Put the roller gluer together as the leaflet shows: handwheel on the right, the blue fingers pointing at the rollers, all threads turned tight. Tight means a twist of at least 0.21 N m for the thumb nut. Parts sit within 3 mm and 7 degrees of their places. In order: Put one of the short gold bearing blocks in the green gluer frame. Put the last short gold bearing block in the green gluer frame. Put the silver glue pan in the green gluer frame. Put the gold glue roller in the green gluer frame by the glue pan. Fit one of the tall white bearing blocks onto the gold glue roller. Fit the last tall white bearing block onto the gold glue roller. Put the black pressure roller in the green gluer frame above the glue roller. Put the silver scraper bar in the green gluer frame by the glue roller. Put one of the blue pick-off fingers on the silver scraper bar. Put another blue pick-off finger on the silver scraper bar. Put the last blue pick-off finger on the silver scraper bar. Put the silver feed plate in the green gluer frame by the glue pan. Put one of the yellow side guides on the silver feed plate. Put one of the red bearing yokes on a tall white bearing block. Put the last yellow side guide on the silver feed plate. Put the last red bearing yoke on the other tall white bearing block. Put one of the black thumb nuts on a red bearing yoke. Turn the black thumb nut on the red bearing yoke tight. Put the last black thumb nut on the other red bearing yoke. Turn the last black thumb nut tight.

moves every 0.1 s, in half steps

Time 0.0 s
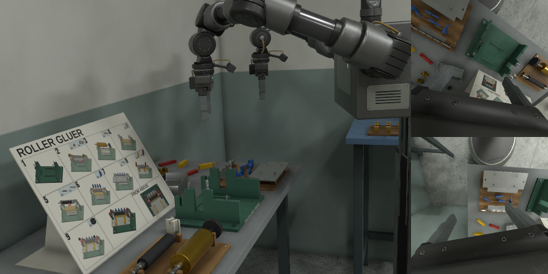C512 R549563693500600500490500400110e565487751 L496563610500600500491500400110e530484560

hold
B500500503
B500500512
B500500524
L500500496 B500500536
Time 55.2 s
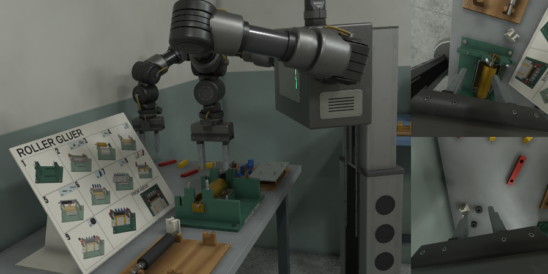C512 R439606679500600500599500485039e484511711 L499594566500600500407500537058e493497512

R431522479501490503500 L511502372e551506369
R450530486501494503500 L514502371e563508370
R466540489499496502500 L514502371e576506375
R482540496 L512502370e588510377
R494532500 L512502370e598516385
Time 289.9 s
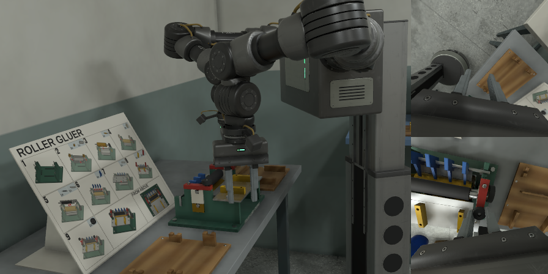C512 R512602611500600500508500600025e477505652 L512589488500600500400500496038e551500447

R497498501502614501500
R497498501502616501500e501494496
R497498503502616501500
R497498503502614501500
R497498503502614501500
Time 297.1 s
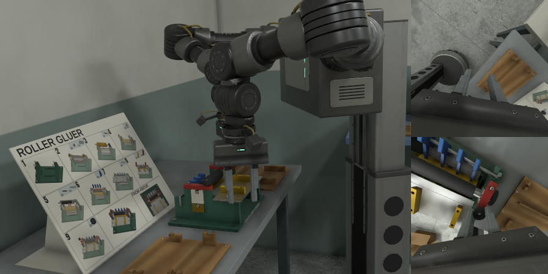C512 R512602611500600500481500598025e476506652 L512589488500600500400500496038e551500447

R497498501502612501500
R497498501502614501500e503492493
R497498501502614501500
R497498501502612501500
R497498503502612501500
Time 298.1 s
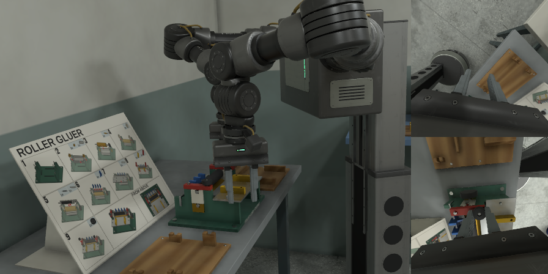C512 R512602611500600500594500466025e477506652 L512589488500600500400500496038e551500447

R499498504500584500500
R499498502500540500500
hold
hold
R499498502500500500510
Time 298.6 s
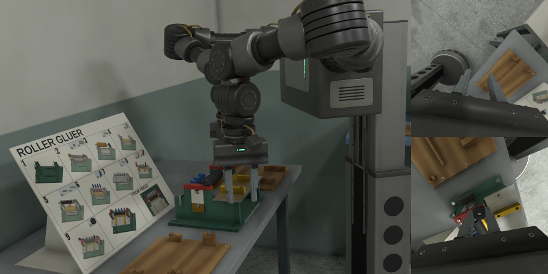C512 R512602611500600500581500441025e477506652 L512589488500600500400500496038e551500447

R499498502500500500509
hold
hold
R502500501500488500500
R500500500500448500500
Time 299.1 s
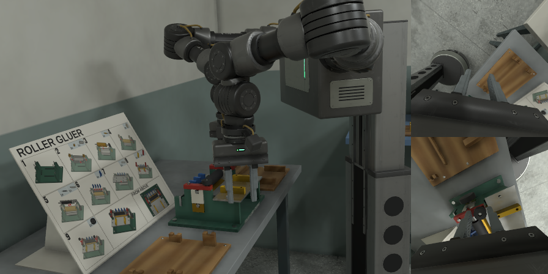C512 R512602611500600500585500448034e477505653 L512589488500600500400500496038e551500447

R500500500500408500500e501496496
R500500500500390500500
R500500500500386500500
R501500503500386500500
R500500500500386500500e501498496
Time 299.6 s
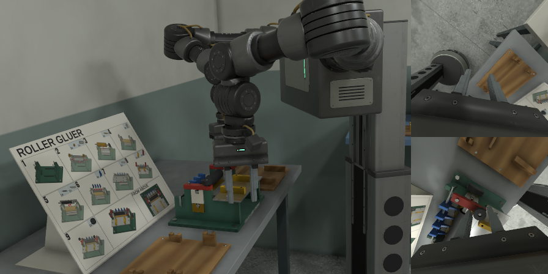C512 R512602611500600500589500545034e476506653 L512589488500600500400500496038e551500447

R500500500500384500500
R500500500500384500500
R502500501500386500500
R500500500500386500500e502500494
R500500500500388500500
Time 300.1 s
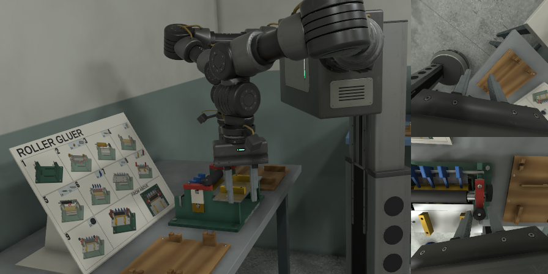C512 R512602611500600500504500600034e477506652 L512589488500600500400500496038e551500447

R500500500500388500500
R500500500500388500500e500500500
R500500500500386500500
R500500500498384499500
R500500500498386499500e501498503
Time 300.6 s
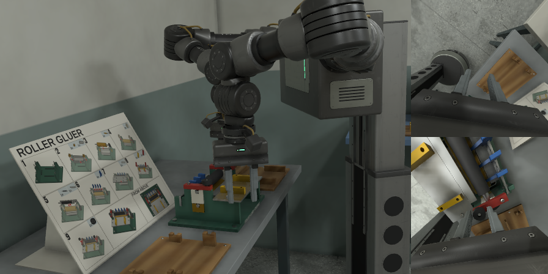C512 R512602611500600500415500553034e476506652 L512589488500600500400500496038e551501447

R499500502500386500500
R500498500500386500500
R502500501500386500500
R502500501500386500500
R500500500500384500500e501500498
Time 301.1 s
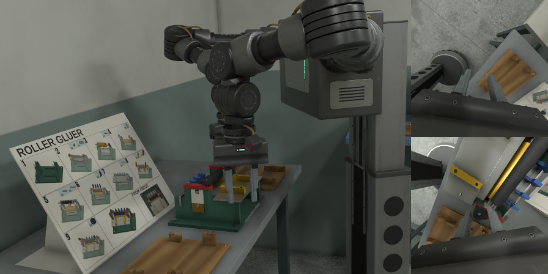C512 R512602611500600500412500452034e476507653 L512589488500600500400500496038e551501447

R499500502500384500500
R499500502500386500500
R500500500501388498500e500498500
R500500500500386500500
R500500500500398500481
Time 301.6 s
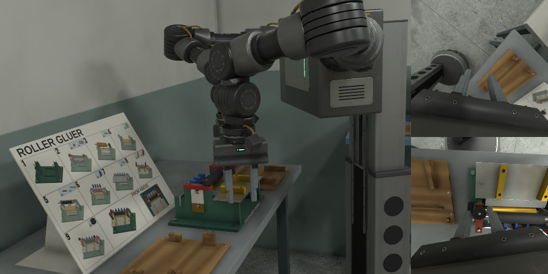C512 R512602611500600500488500401034e476506653 L512589488500600500400500496038e551500447

R500500500500438500500
R500500500500476500500
R500500500
hold
hold
R499500502500512500500
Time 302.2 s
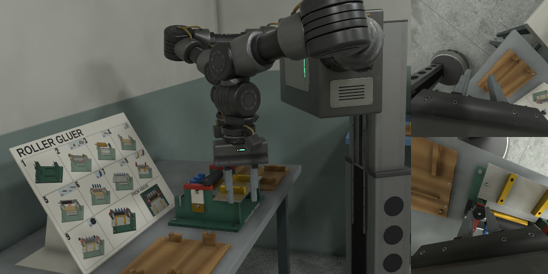C512 R512602611500600500516500401026e476507653 L512589488500600500400500496038e551500447

R499500502500552500500
R499500502500592500500e500492500
R499500502500610500500
R499500502500614500500
R500500500500614500500
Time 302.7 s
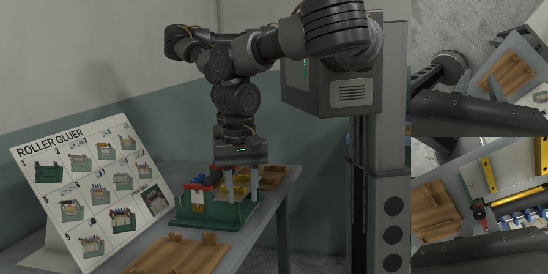C512 R512602611500600500442500419025e476506653 L512589488500600500400500496038e551500447

R500500500500612500500
R500500500500612500500e501498496
R500500500500614500500
R498500499500614500500
R498500499500612500500e501496498
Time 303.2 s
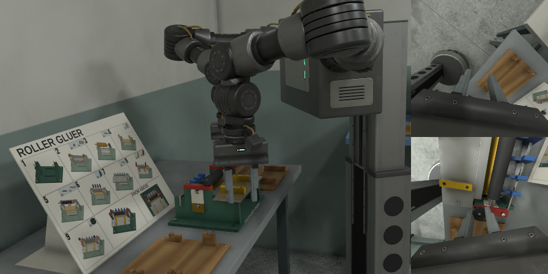C512 R512602611500600500400500501025e476507653 L512589488500600500400500496038e551500447

R498500499500614500500
R498500499500614500500
R497498501500612500500
R497498501500614500500e501492498
R497498501500614500500
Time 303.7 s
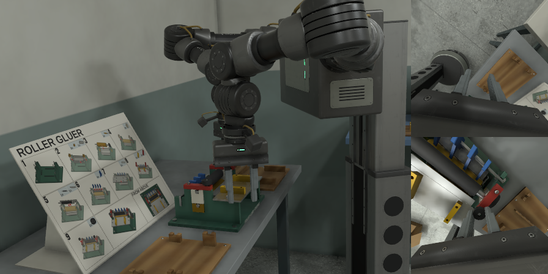C512 R512602611500600500460500592025e477506652 L512589488500600500400500496038e551500447

R497498501500616500500
R497498501500614500500
R497498501502612501500
R497498501502612501500e501494496
R497498503502614501500
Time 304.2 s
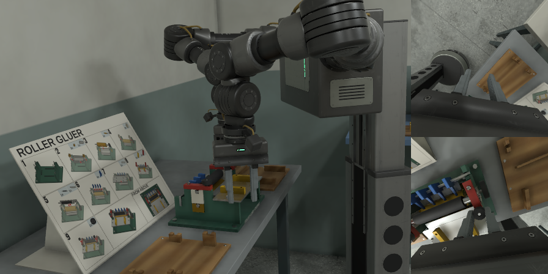C512 R512602611500600500560500580025e476506652 L512589488500600500400500496038e551500447

R497498503502616501500
R497498503502614501500e501496496
R497498503502614501500
R499498504500614500500
R499498504500612500500e503492499
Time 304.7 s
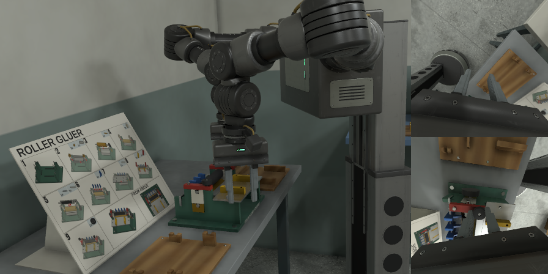C512 R512602611500600500599500486025e476506652 L512589488500600500400500496038e551500447

R499498504500602500500
R499498504500562500500
hold
hold
R499500502500500500500
hold
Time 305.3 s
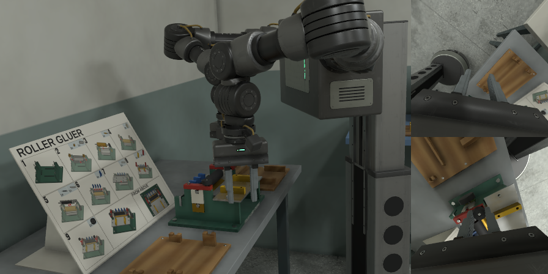C512 R512602611500600500581500441025e477505652 L512589488500600500400500496038e551501447

hold
hold
hold
R500500500500500500500
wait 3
R500500500500500500510
R500500500500500500509
hold
hold
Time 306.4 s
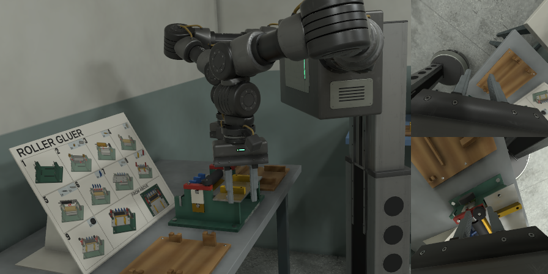C512 R512602611500600500580500441035e477505652 L512589488500600500400500496038e551501447

R499500502500486500500
R501498503500446500500
R501498503500412500500
R499498502502398501500
R500500500502394501500e500496494
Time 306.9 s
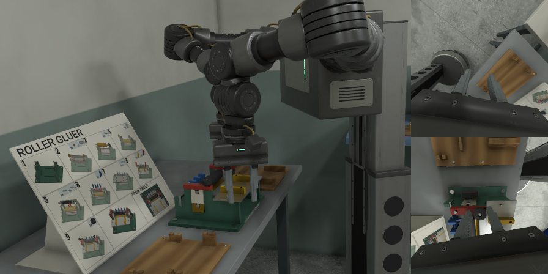C512 R512602611500600500600500492034e477506652 L512589488500600500400500496038e551501447

R500500500500394500500
R500500500500394500500
R500500500500394500500
R500500500500394500500e501500498
R500500500500394500500
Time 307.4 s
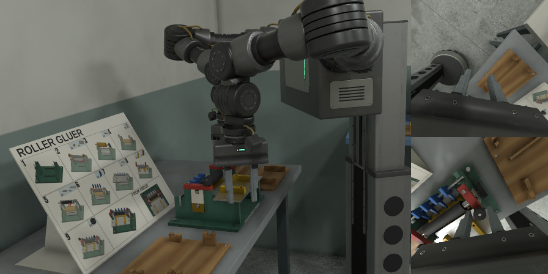C512 R512602611500600500562500578034e477506652 L512589488500600500400500496038e551501447

R500500500500394500500
R502500501500394500500e500498500
R500500500500396500500
R500500500500394500500
R500500500500394500500
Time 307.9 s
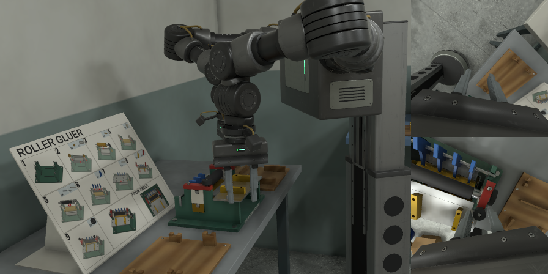C512 R512602611500600500470500595034e477506652 L512589488500600500400500496038e551501447

R499500502500394500500e499494502
R499500502500394500500
R500500500500394500500
R503500499500396500500
R500500500500396500500
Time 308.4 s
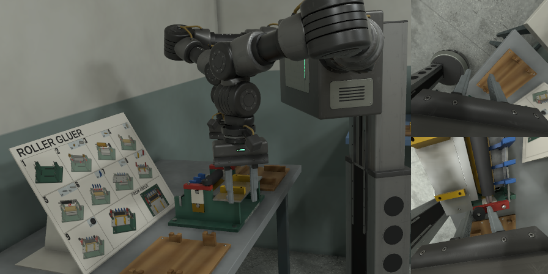C512 R512602611500600500404500528034e477506652 L512589488500600500400500496038e551501447

R500500500500394500500
R500500500500394500500e500498500
R500500500500394500500
R500500500500394500500
R500500500501396498500
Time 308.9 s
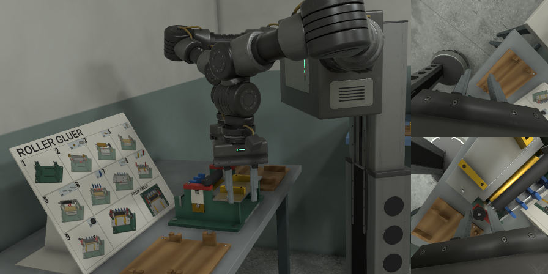C512 R512602611500600500424500435034e476507653 L512589488500600500400500496038e551501447

R499500502501396498500e503496499
R499500502500394500500
R500498500500394500500
R502498501500408500500
R502500501500446500500
